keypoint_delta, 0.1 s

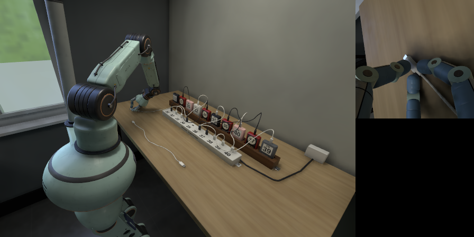R -308 541 1136, -67 71 22, 67 71 -21, 11, tips 0 -15 146, 12 5 146, -13 5 146. Base. Camera 556, 2 48 88, 100 -3 0

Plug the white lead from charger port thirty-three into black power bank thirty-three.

R499504501503503498497496500t500505500i496501502m504502501 B500500500
